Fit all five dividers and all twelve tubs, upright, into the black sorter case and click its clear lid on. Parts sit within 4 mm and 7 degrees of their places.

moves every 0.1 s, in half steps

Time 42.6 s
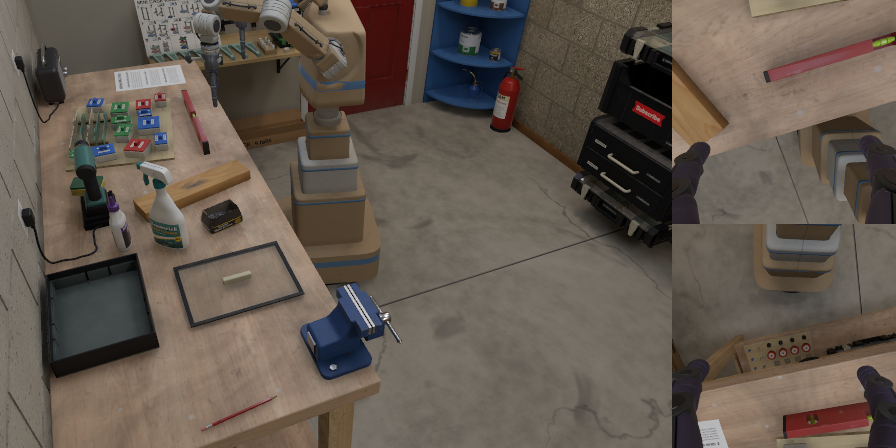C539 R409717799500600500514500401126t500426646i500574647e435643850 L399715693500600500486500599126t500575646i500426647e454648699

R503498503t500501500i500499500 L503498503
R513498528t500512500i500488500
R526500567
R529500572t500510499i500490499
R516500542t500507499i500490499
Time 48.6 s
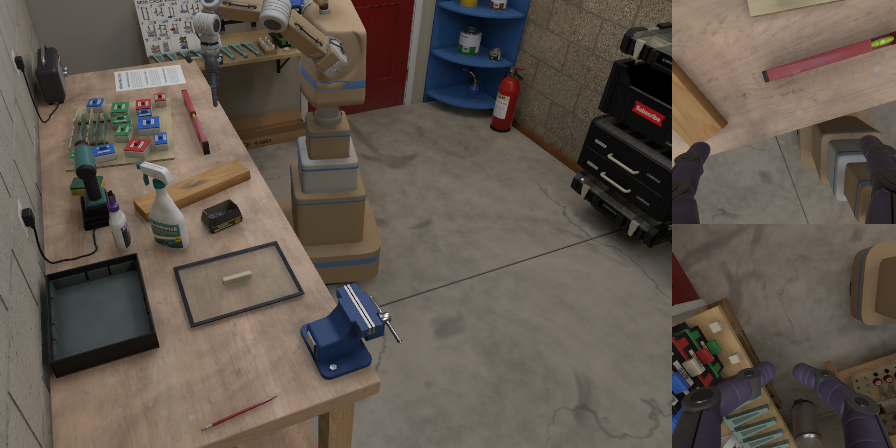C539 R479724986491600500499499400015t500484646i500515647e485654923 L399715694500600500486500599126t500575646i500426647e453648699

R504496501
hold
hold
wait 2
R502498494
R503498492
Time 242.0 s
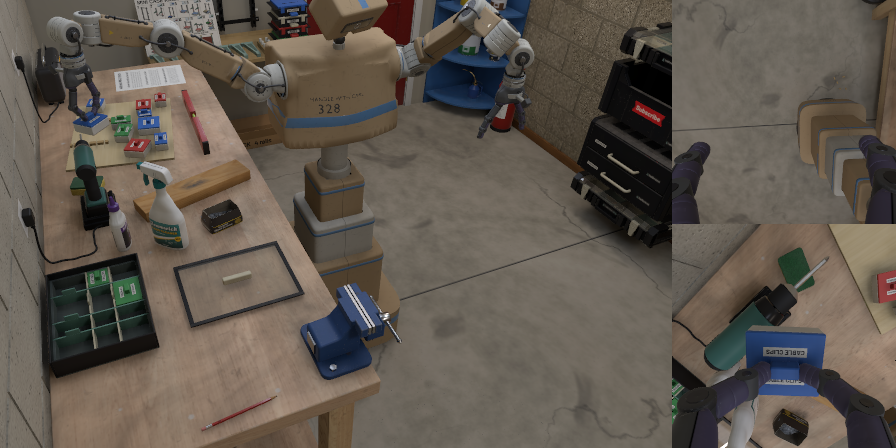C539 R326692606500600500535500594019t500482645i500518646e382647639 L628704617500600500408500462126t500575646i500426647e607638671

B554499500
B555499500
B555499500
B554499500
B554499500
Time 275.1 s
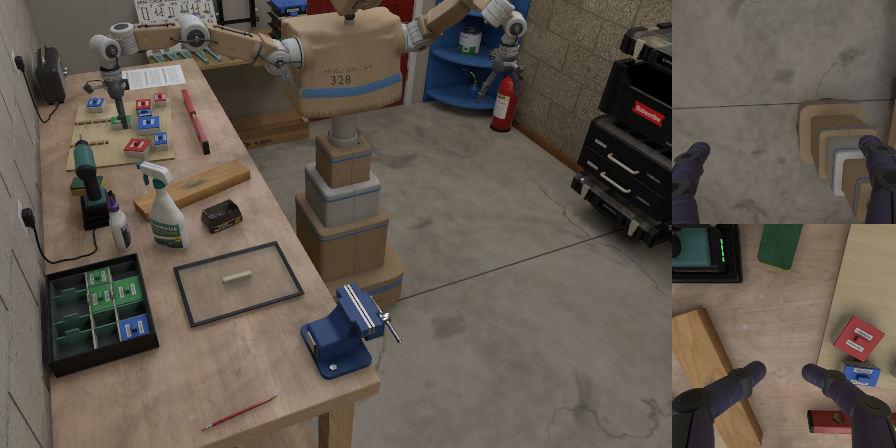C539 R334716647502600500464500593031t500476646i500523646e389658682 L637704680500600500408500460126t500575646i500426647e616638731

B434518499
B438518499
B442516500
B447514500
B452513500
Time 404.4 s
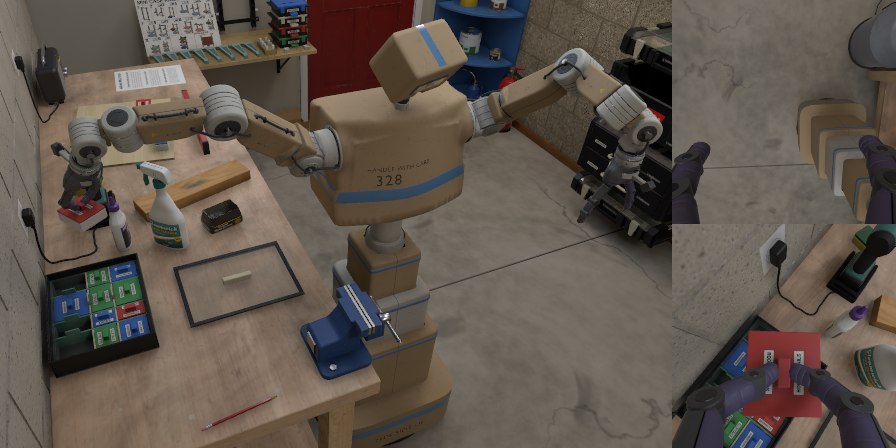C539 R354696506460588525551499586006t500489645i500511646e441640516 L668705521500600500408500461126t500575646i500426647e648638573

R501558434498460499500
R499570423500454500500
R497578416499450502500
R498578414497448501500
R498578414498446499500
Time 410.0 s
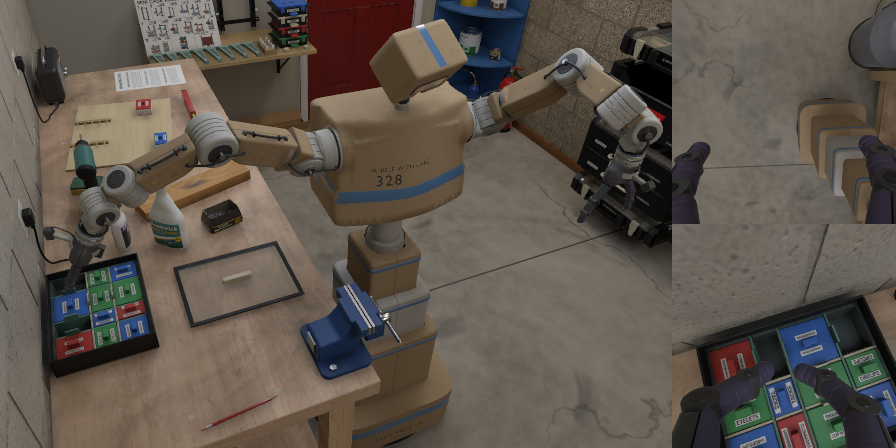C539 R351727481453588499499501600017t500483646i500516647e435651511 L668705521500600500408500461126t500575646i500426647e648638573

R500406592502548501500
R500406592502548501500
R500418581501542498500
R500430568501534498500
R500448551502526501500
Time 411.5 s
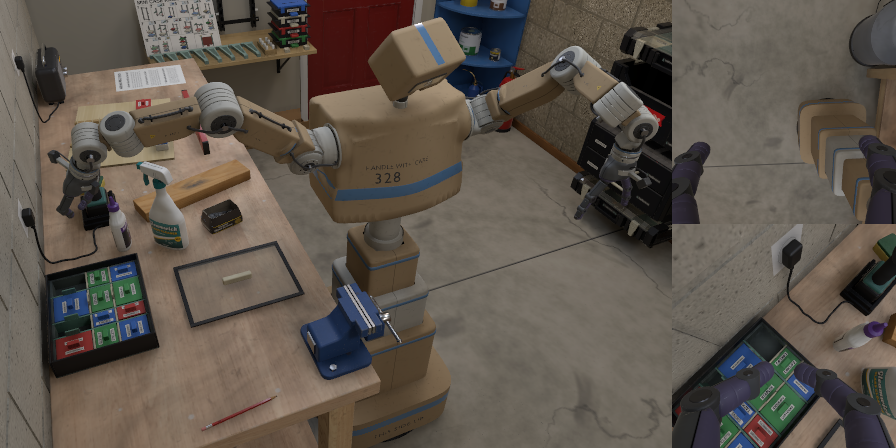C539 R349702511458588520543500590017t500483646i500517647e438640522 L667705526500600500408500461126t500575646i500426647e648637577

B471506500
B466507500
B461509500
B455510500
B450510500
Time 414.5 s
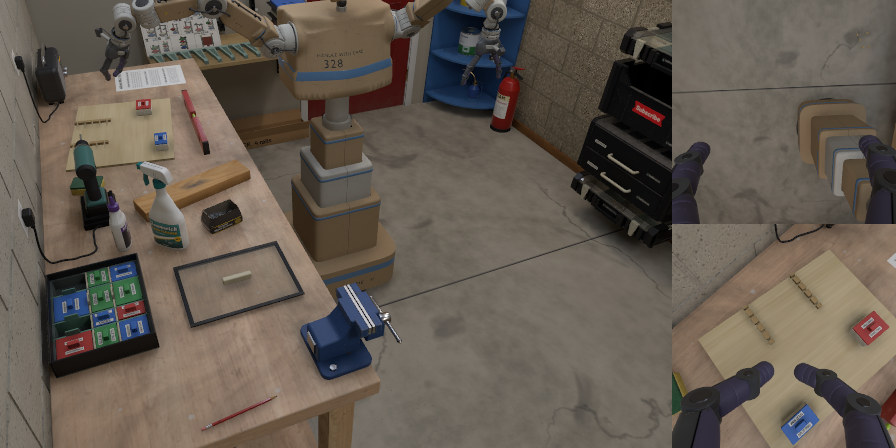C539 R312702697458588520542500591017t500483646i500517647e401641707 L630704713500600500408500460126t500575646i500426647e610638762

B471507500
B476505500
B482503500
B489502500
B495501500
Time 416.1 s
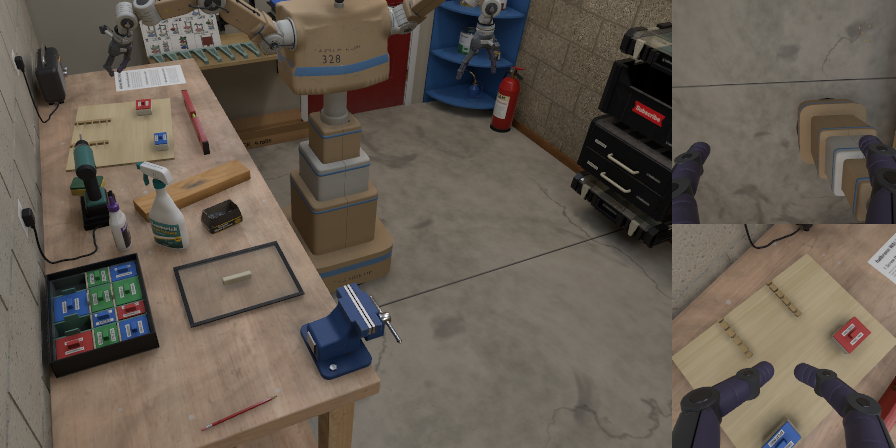C539 R310706712459588523550500587017t500483646i500517647e397641719 L628705723500600500408500460126t500575646i500426647e608638774

R497574589500540500500
R498584599500546500500
R499588602500546500500
R498588604500548500500
R497588606500548500500
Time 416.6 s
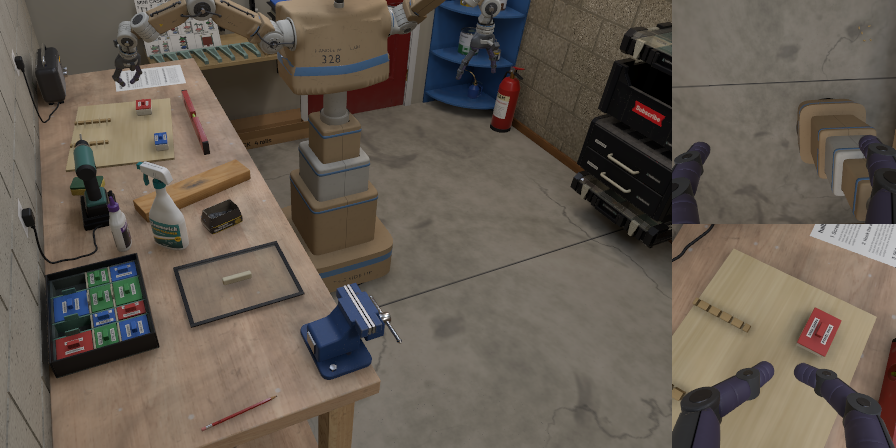C539 R309728736472589537579500561017t500483646i500517647e387649724 L628705723500600500408500460126t500575646i500426647e608638774

R496586603501546503500
R499578591501542503500
R500568581502536501500
R498550557500526500500
R499536538500518500500
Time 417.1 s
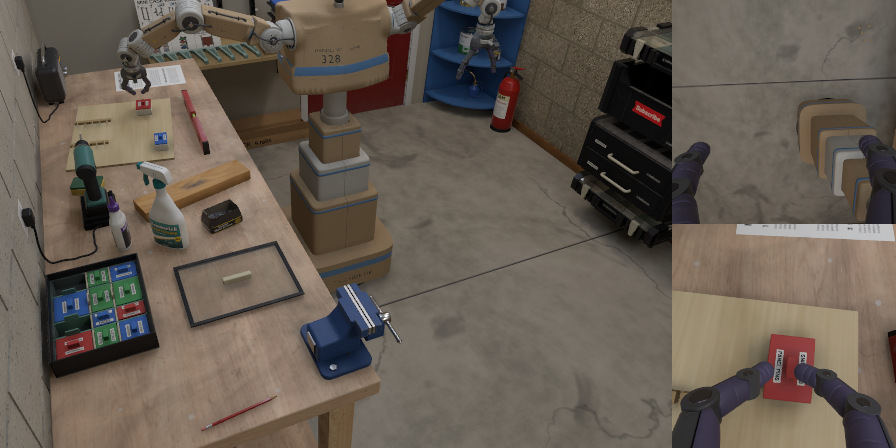C539 R309748757486588544595499531017t500483646i500517647e376663732 L628705723500600500408500460126t500575646i500426647e608638774

R501518522
hold
hold
hold
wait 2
R501498504
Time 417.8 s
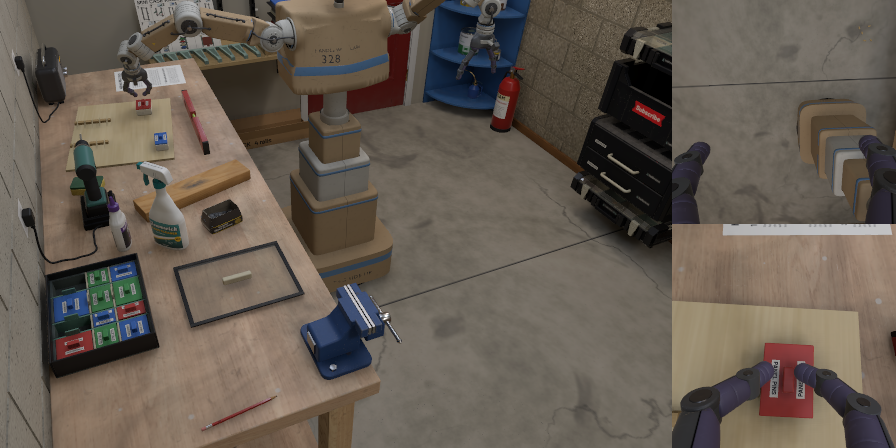C539 R308750760488588545596500527017t500483646i500517647e375666733 L628705723500600500408500460126t500575646i500426647e608638774

R501498504
hold
hold
R508502496500502500500t500497500i500503500
R514506490
R512508491500502500500
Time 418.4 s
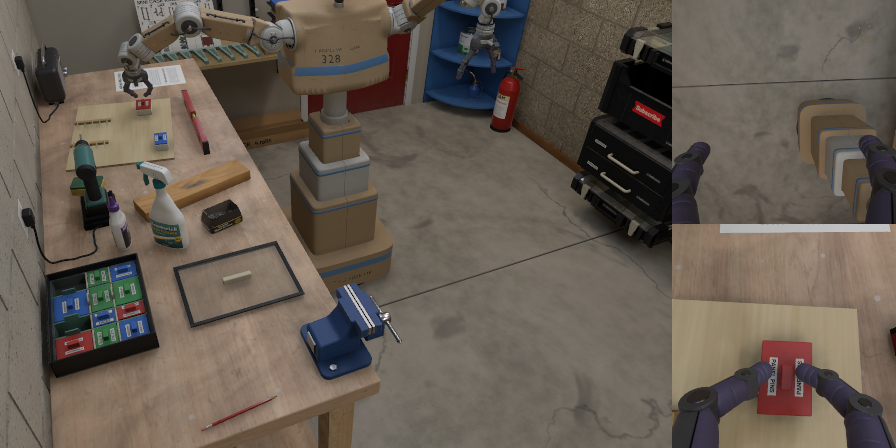C539 R310751759488588545596499526021t500481646i500518647e375666732 L628705723500600500408500460126t500575646i500426647e608638774

R505510498
R501516503
R501518504
R501516503499500502500
R501510503
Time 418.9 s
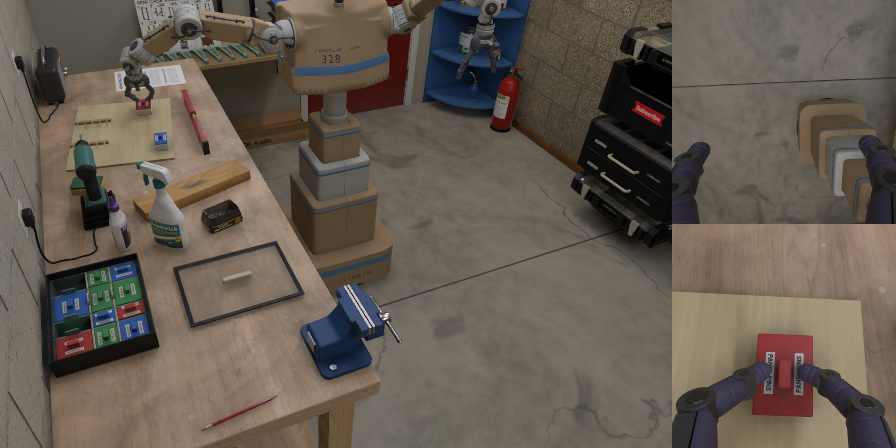C539 R310756758488588545597500526023t500480646i500519647e374668732 L628705723500600500408500460126t500575646i500426647e608638774

hold
R501498503
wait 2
Rt500505500i500495500
hold
Rt500506500i500494500
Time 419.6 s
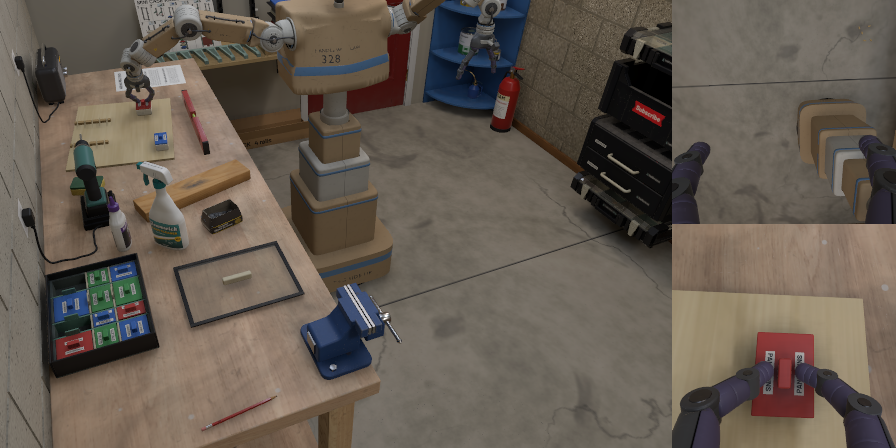C539 R310756758488588545597500526016t500484646i500516647e374668732 L628705723500600500408500460126t500575646i500426647e608638774

Rt500505500i500494500
Rt500505500i500494500
Rt500501499i500498499
R501498503t500509496i500486494
Rt500517491i500474486
R501494503t500523488i500467480
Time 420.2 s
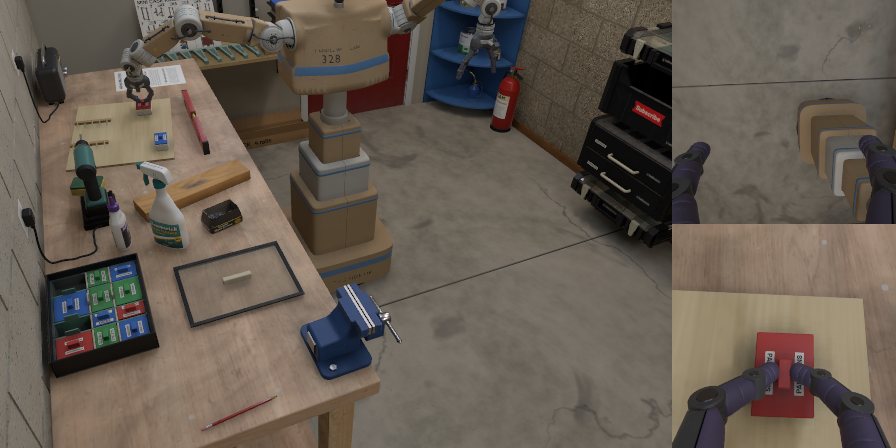C539 R310756758488588545597500526007t500488646i500512647e374668732 L628705723500600500408500460126t500575646i500426647e608638774

R501480503
R501460503t500522488
R502432501
R501412496500498500500
R503404480500490500500
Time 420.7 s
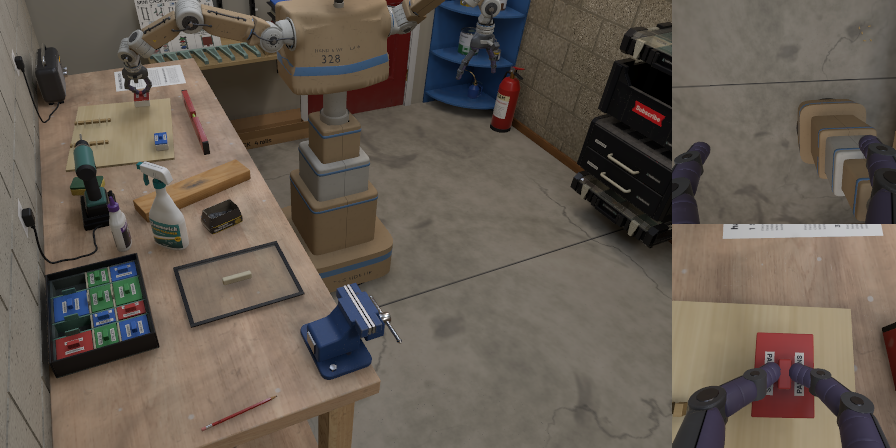C539 R310744758487588545596501527005t500489645i500511646e377661731 L628705723500600500408500460126t500575646i500426647e608638774

R505414457501482498500
R506410432500470500500
R508404414500462500500
R509400405498458499500
R509400405499458497500
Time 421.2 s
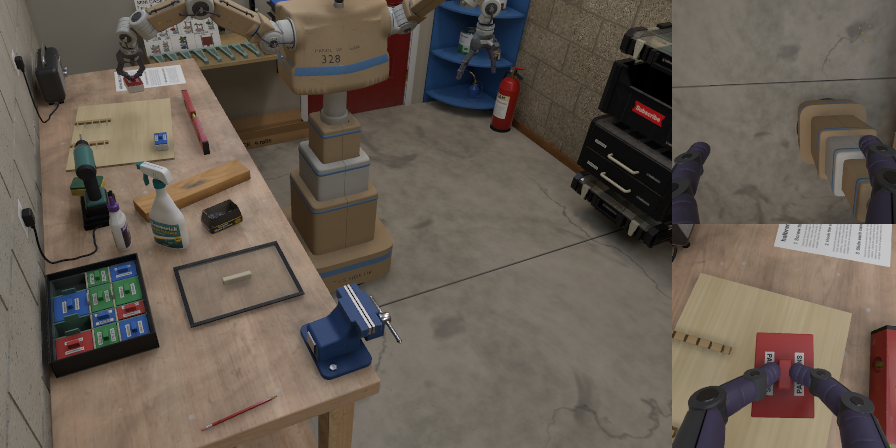C539 R312721740475588541586501551005t500489645i500511646e389647724 L628705723500600500408500460126t500575646i500426647e608638774

R509400405499456497500
R508400407500458500500
R508398403498458499500
R508402407498458499500
R507410417498460499500
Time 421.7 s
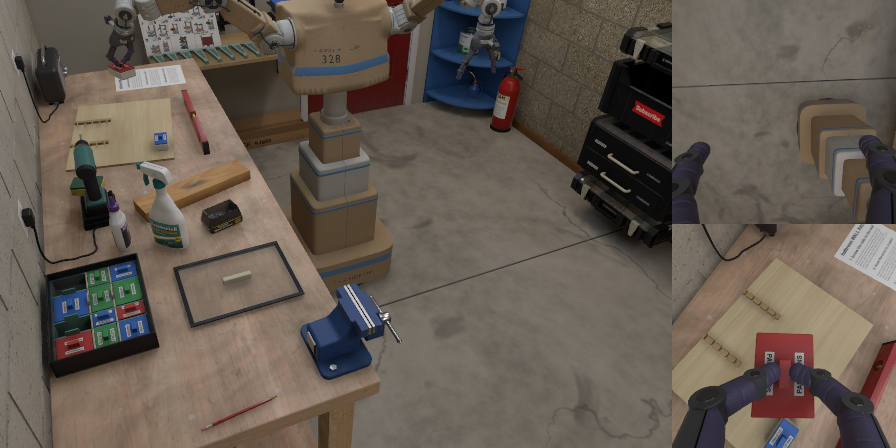C539 R314697714463588529561500580005t500489645i500511646e400639719 L628705723500600500408500460126t500575646i500426647e608638774

R507422430500466500500
R503442450498476499500
R502456465498484499500
R501478485498492499500
hold
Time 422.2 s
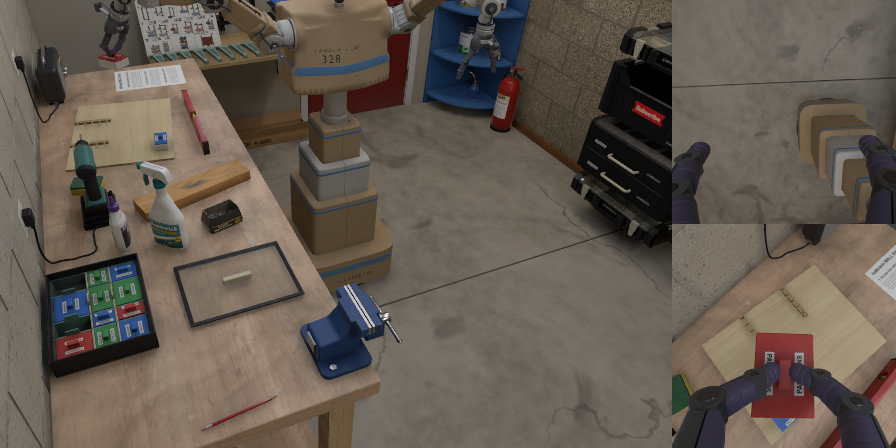C539 R314683701458588520544500590005t500489645i500511646e400640718 L628705723500600500408500460126t500575646i500426647e608638774

hold
hold
hold
B501500500
B504499500
B509498500
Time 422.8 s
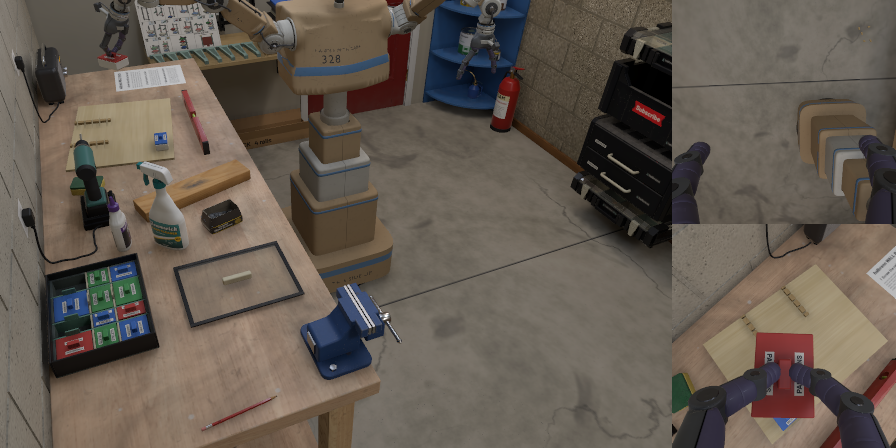C539 R315683700458589520543500590005t500489645i500511646e400639717 L628704722500600500408500460126t500575646i500426647e608638773

R502496501 B512496500
B516495500
B519495500
B523494500
R503494503499500502500 B525493500
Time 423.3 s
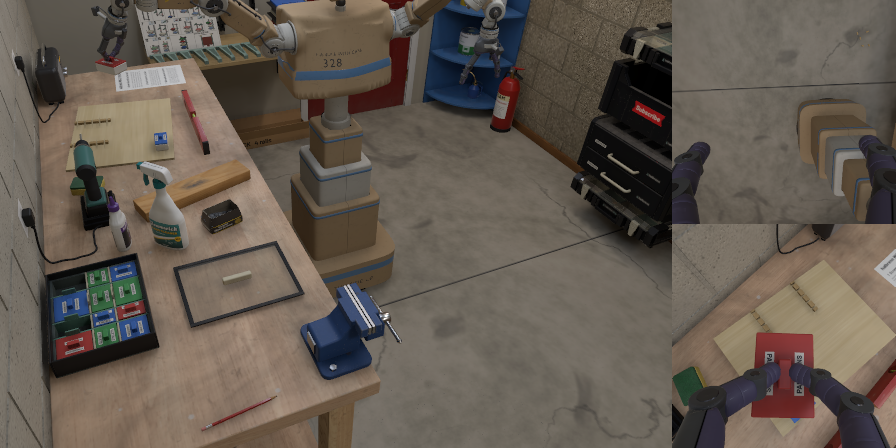C539 R316683690458589520543500590005t500489645i500511646e402640708 L630705712500600500408500460126t500575646i500426647e609638764

B529492499
B532491499
B535490500
B538490500
B540490500
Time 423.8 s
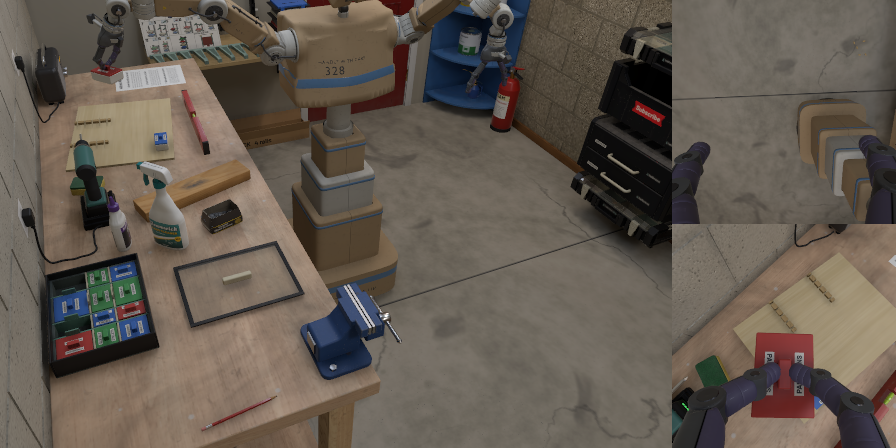C539 R318684672458588520544500590005t500489645i500511646e404639691 L632704694500600500408500460126t500575646i500426647e612638747

B543489500
B544488500
B546487499
B548486499
B550486499
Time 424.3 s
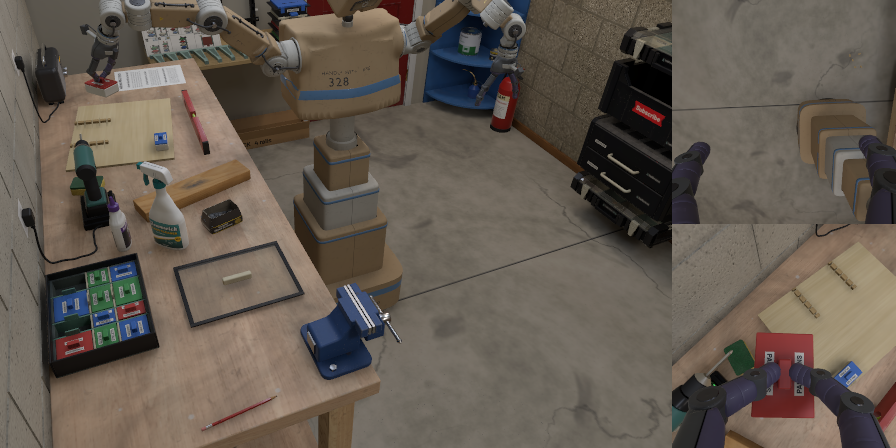C539 R321683649458588520544501590005t500489645i500511646e407639668 L635704670500600500408500460126t500575646i500426647e615638723

R503496503 B552486500
B552486500
B552486500
B553485499
B553485499
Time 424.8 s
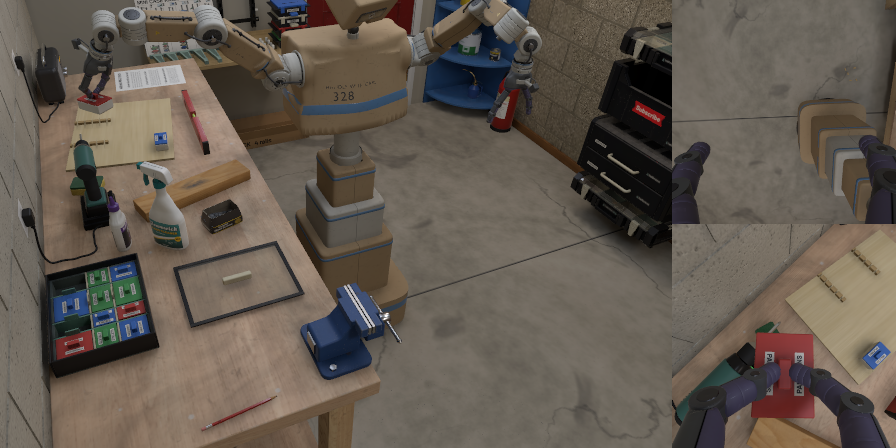C539 R325683622458588520544501590005t500489645i500511646e411639641 L639705642500600500408500461126t500575646i500426647e619638696

B555485500
B554486500
B553486499
B552486499
B551486500
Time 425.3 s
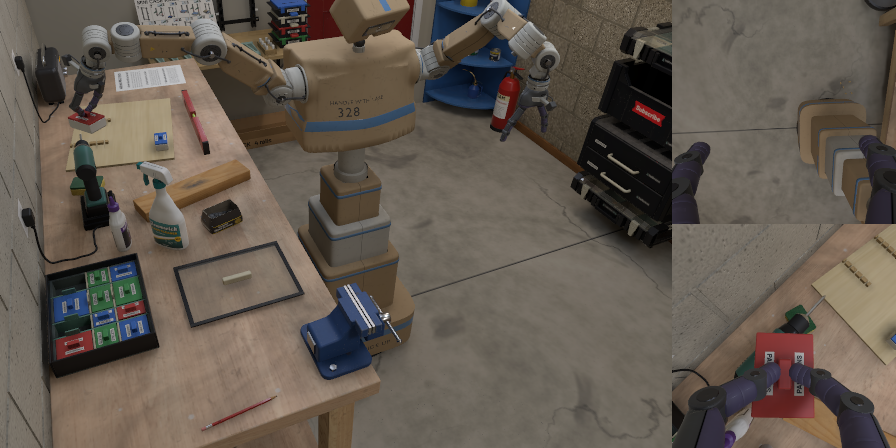C539 R329683594458588520544501590005t500489645i500511646e415639613 L643705614500600500408500461126t500575646i500426647e623638668

B550486500
Rt500521489i500467480 B548487500
B546487500
B544488499
B542488499
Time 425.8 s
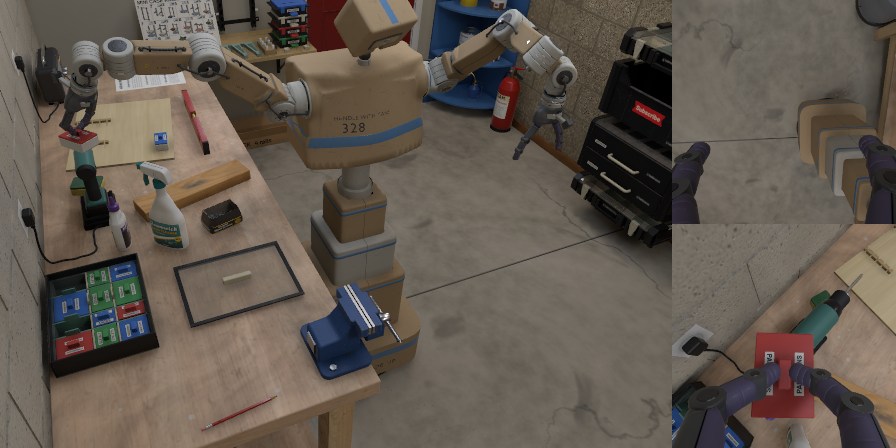C539 R332683570458588520544501590005t500489645i500511646e418639588 L646704589500600500408500461126t500575646i500426647e626638643

B541489500
B538490500
B535491500
B532491500
B528492500
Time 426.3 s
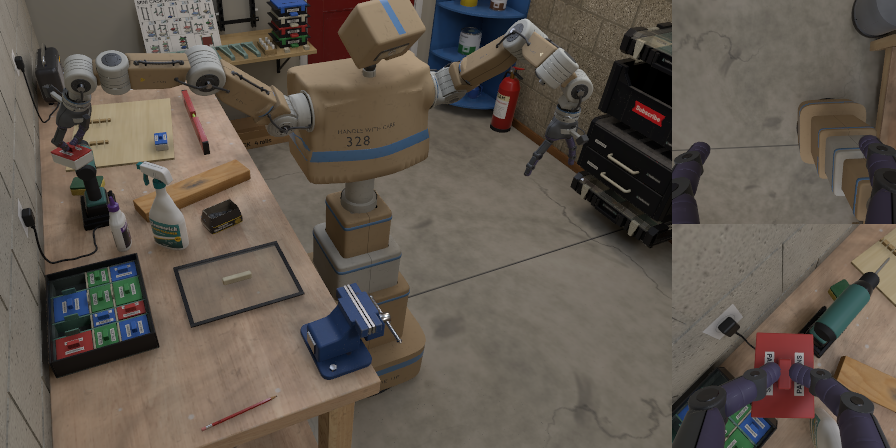C539 R335683551458588520544501590005t500489645i500511646e421639569 L649705570500600500408500461126t500575646i500426647e629638623

B525493499
B523494499
B519495500
B515496500
B512496500
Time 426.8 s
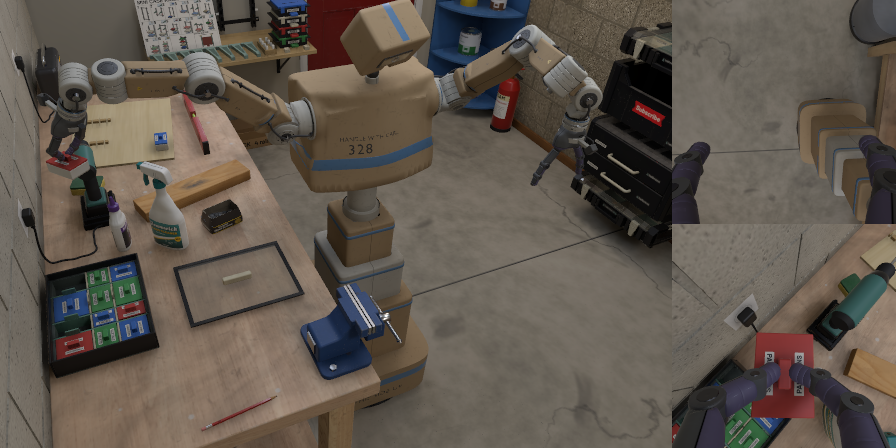C539 R336683541458588520544500590005t500489645i500511646e423639558 L650705559500600500408500461126t500575646i500426647e631638612

B509497500
hold
hold
hold
R499508496500492500500
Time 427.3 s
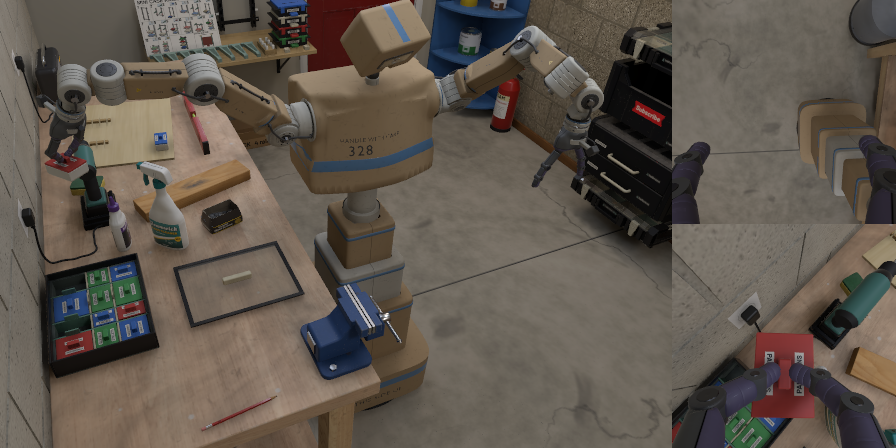C539 R336683539458588520544501590005t500489645i500511646e423639555 L650704558500600500408500461126t500575646i500426647e631638610

R498522482500484500500
R495540468500474500500
R490552458500464500500
R488570446500452500500
R485582437498446499500
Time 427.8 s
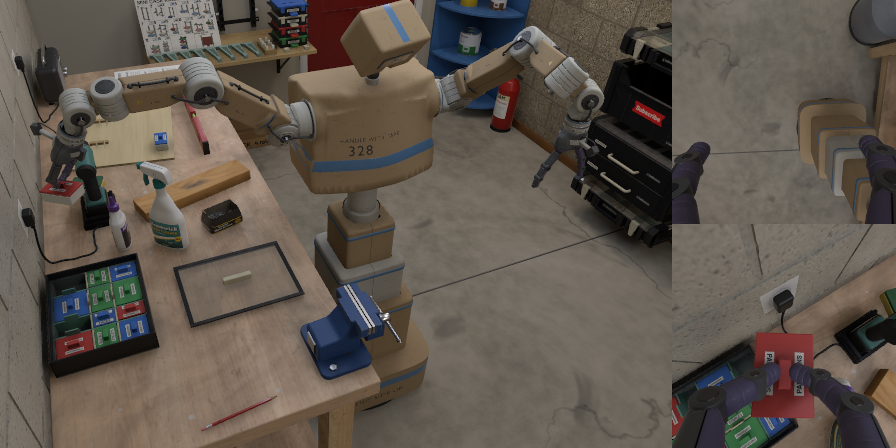C539 R334698528454588507515500599005t500489645i500511646e422641554 L650705558500600500408500461126t500575646i500426647e631638609

R483590430498440499500
R481592429498438499500
R484586434497442501500
R485582441497448501500
R490582458497462501500
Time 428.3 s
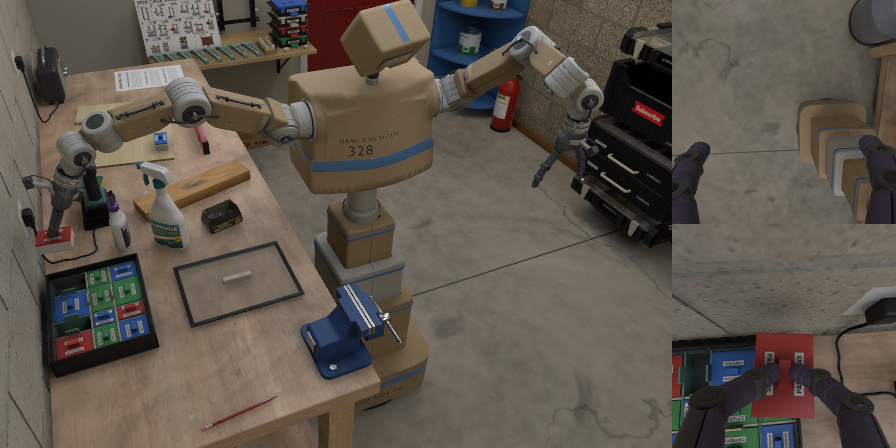C539 R329721510456589485467500594005t500489645i500511646e414652552 L650705558500600500408500461126t500575646i500426647e631638609

R494584476497478501500
R499582491497490501500
R500576500
R501558503
R502540505
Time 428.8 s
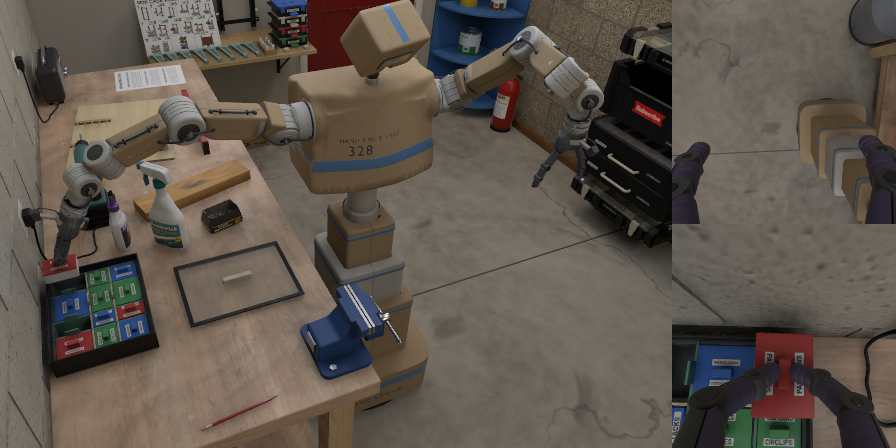C539 R329740507457588482461500592005t500489645i500511646e409662550 L650705558500600500408500461126t500575646i500426647e631638610

R502518505
hold
R503496503
hold
hold
R506500502
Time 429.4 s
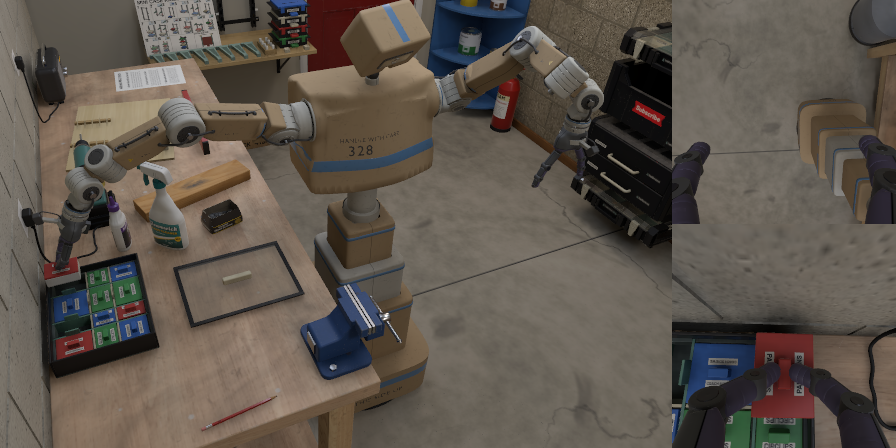C539 R329742507457588481461501592005t500489645i500511646e409664549 L650705558500600500408500461126t500575646i500426647e631638609

R510504502
R510508502
R506510502500500500500
R501518503
R501524503
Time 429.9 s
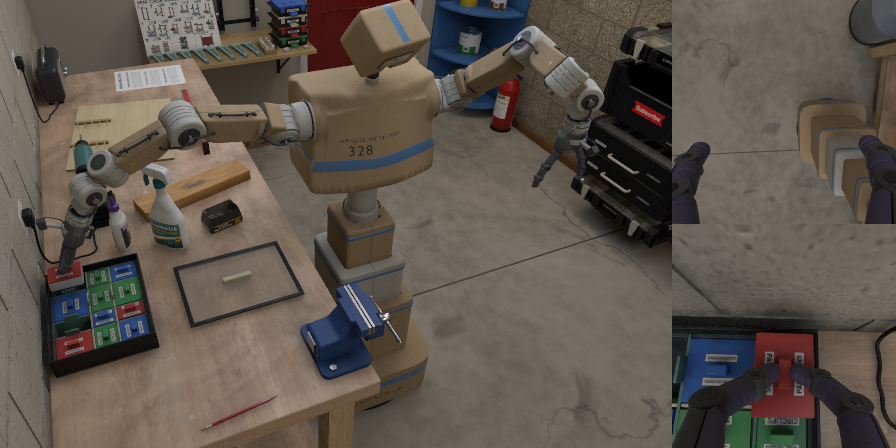C539 R330747507457588482461500592005t500489645i500511646e409665548 L650705558500600500408500461126t500575646i500426647e631638609

R501532503
R501536504
R501536503
R503532503
R503520503
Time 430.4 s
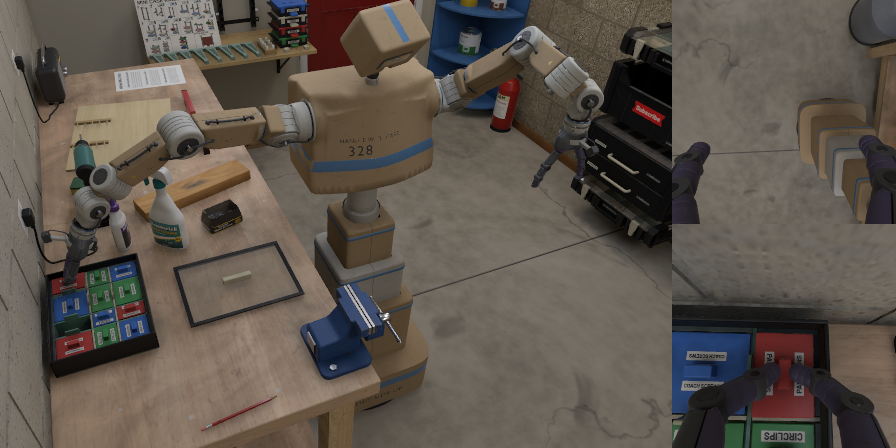C539 R330756507457588482461500592005t500489645i500511646e408671547 L650705558500600500408500461126t500575646i500426647e631638610

R502512505
hold
hold
hold
R501500504t500516493i500474486
Rt500506498i500491496
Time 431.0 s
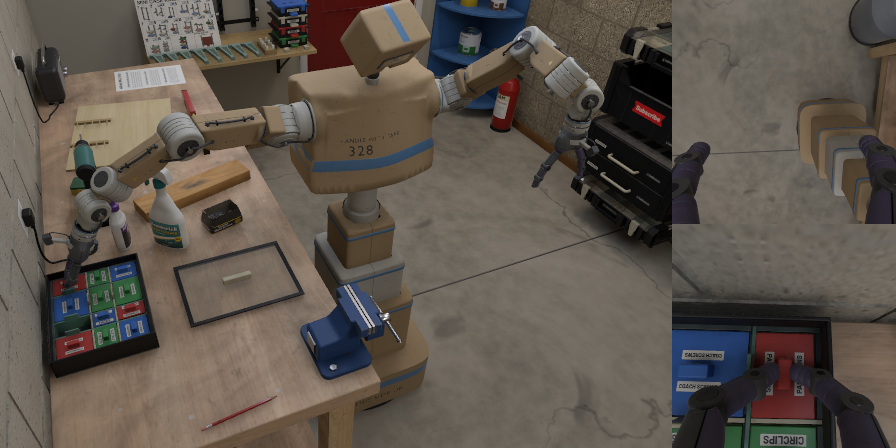C539 R330757507457588481461500592006t500489646i500511646e407672547 L650705558500600500408500461126t500575646i500426647e631638610

Rt500499500i500501500
Rt500497500i500503500
Ri500503500
hold
R501494503t500499500
R501482503
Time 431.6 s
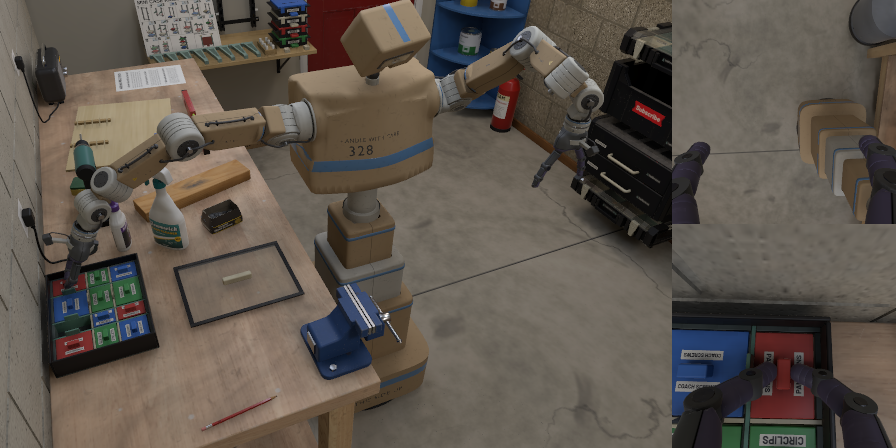C539 R330758507457588482461500592011t500486646i500513646e407673547 L650705558500600500408500461126t500575646i500426647e631638609

R501464503i500503501
R503440503
R505418504t500499500i500501500
R506404507501500498500
R509398510502500494500
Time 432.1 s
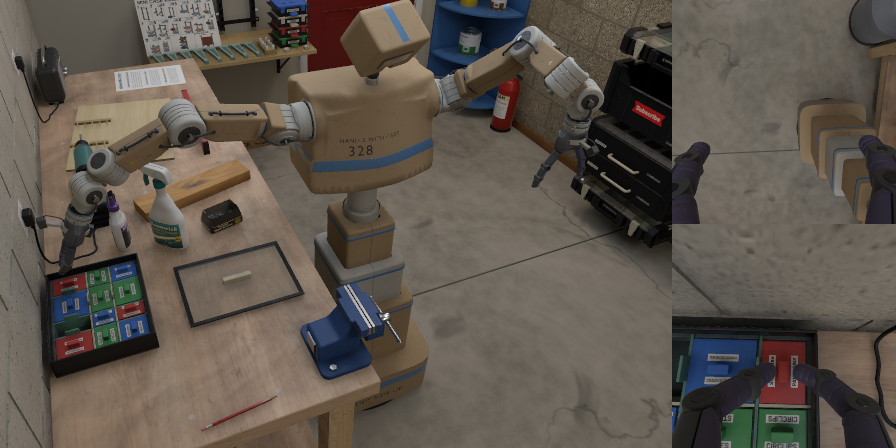C539 R331742507457588481461501592014t500485646i500516646e410662549 L650705558500600500408500461126t500575646i500426647e631638609

R524402522503502486500t500499500
R540406532503504475500
R546416538502506471500
R542428537503504474500
R534444529503504480500
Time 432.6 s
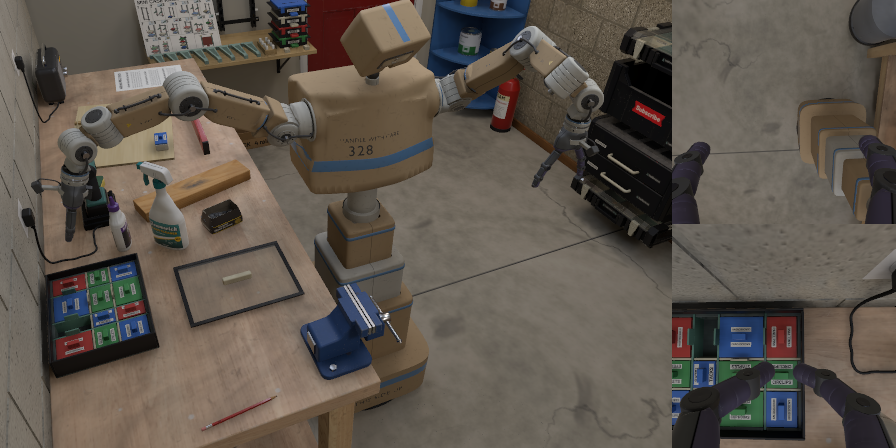C539 R339721514473595484464506593015t500484646i500516646e412649557 L650705558500600500408500461126t500575646i500426647e631638609

R525460520501502485500
R515480512
R507490505501500496500
R503496503
hold
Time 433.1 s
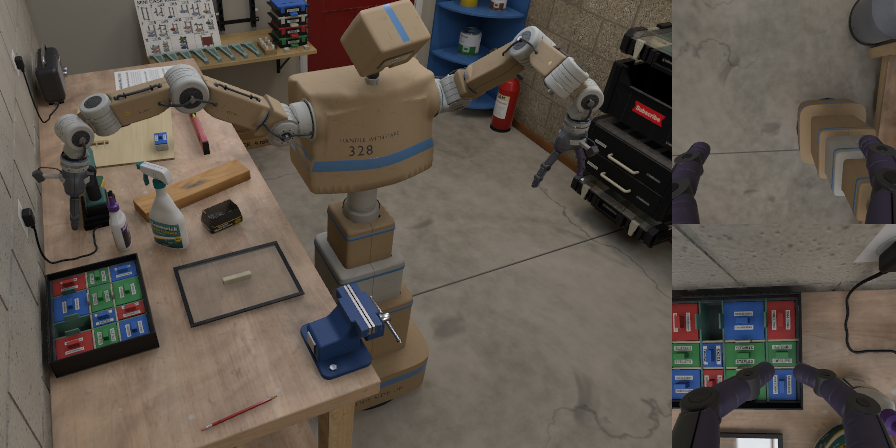C539 R342716517480597485466507594015t500484646i500516646e411647560 L650705558500600500408500461126t500575646i500426647e631638609

hold
B497502500
B490505500
B482508500
B474511500
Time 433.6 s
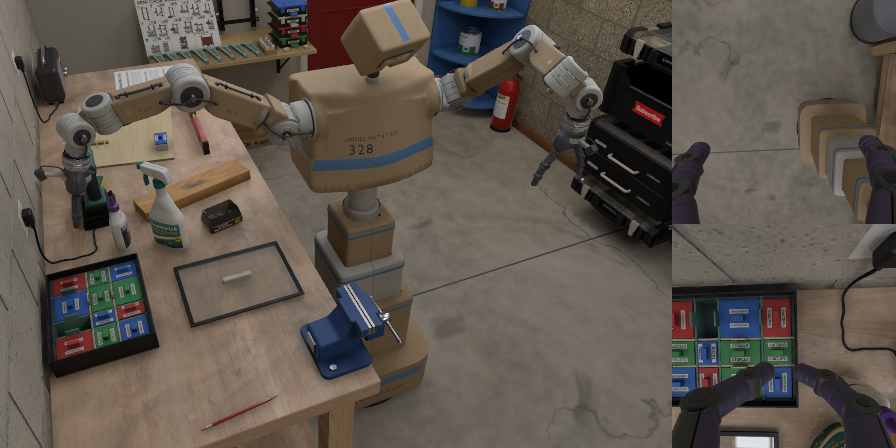C539 R343716520480597486466507594015t500484646i500516646e412647564 L651705561500600501408500461126t500575646i500426647e631638614

B467515500
B460519500
B453522501
B447524501
B442526500
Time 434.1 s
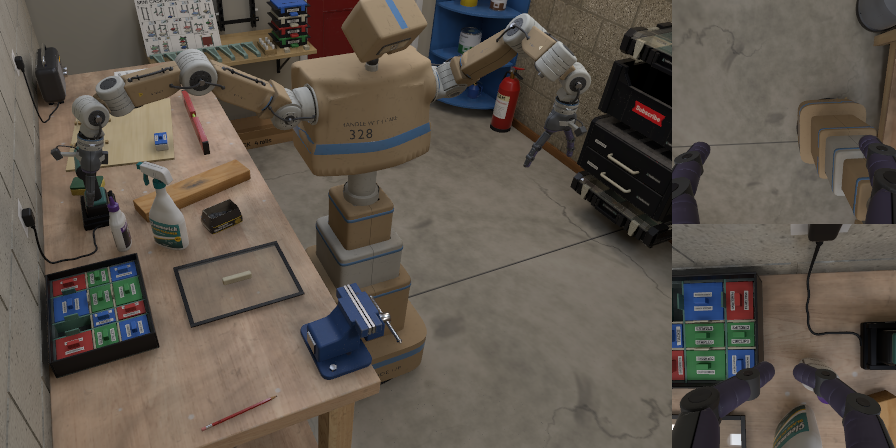C539 R344716544480597486466507594015t500484646i500516646e413647588 L652705585500600500408500461126t500575646i500426647e632638638

B440527500
B435530500
B432531500
B430532500
B432531501
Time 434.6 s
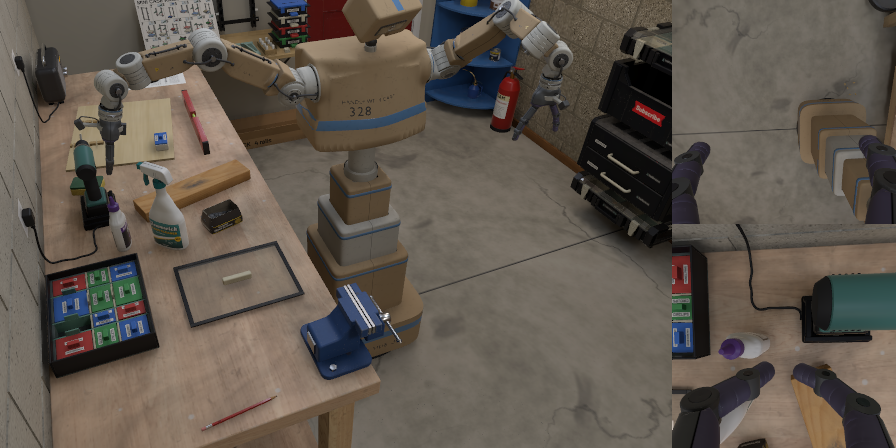C539 R344716580480597485466507594015t500484646i500516646e413647623 L652704622500600500408500461126t500575646i500426647e633638673

B431532501
B433531500
B434530500
B438528500
B443526500
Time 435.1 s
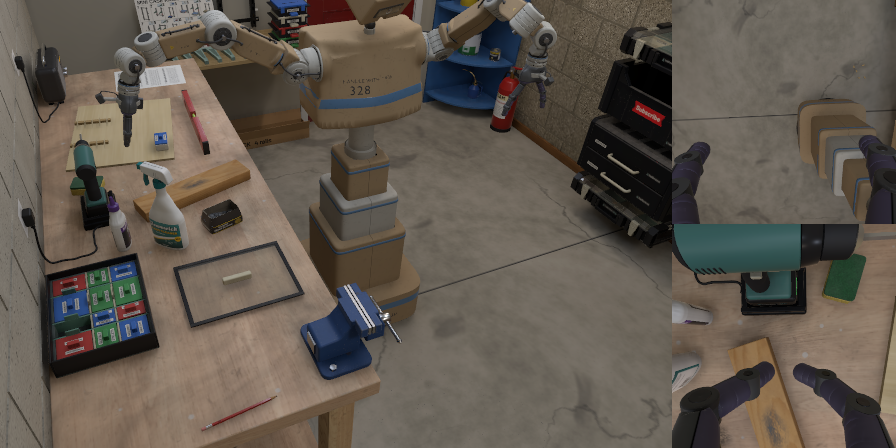C539 R345716617480597485466507594015t500484646i500516646e414647660 L653704659500600500408500461126t500575646i500426647e633638710

B446525500
B453521500
B460518500
B467515501
B473513501
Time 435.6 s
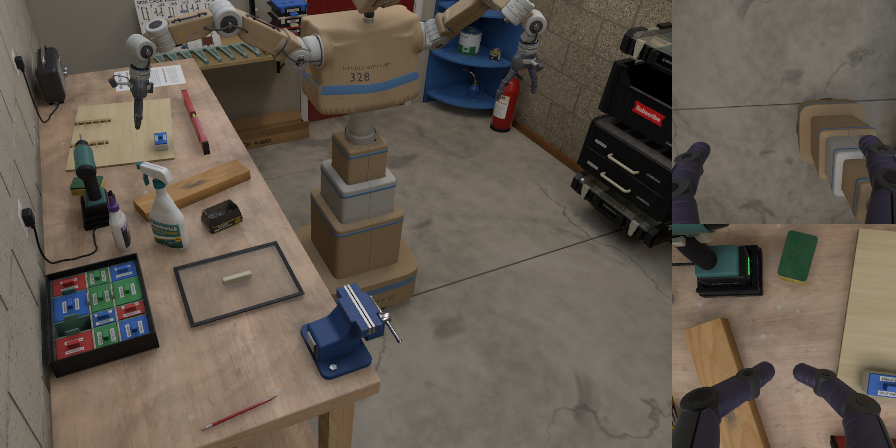C539 R346716642480597485465507594015t500484646i500516646e415648685 L654705684500600500408500461126t500575646i500426647e634638735

B481509500
B488505500
hold
hold
hold
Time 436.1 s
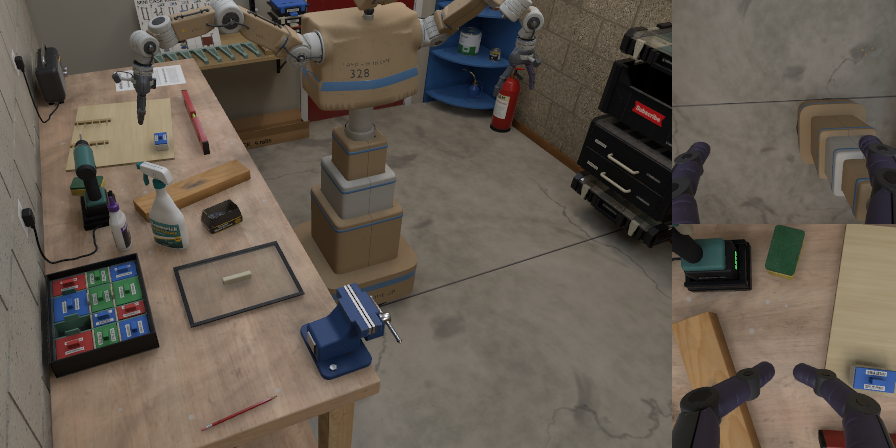C539 R346716648480597485465507594015t500484646i500516646e415648691 L654705690500600500408500461126t500575646i500426647e634638741

hold
hold
R501506520499500497500t500490500i500510500
R498518533499500496500i500511500
R497536554501502492500t500492500
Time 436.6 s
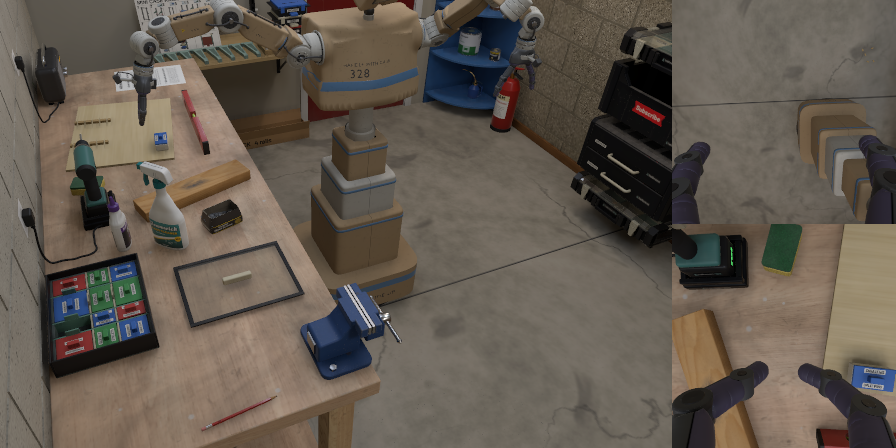C539 R346718651481597485465508594030t500476646i500522646e414647693 L654705690500600500408500461126t500575646i500426647e634638742

R497548573502502490500i500504500
R495562594501502485500
R494570609500504483500
R495576613500504483500
R494574611500504483500
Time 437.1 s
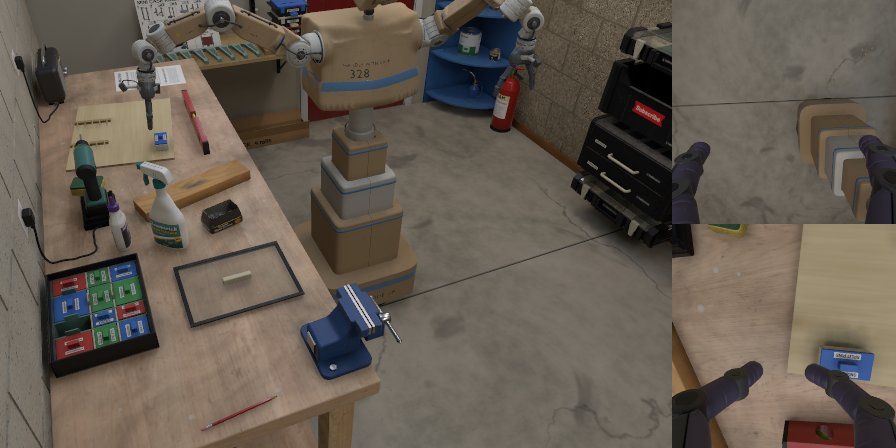C539 R345735674493599486469512594036t500473646i500526646e407651703 L654704690500600500408500461126t500575646i500426647e634638742

R495568600502502484500
R496558586502502488500
R497546565501502492500
R499532544500502494500
R501516522
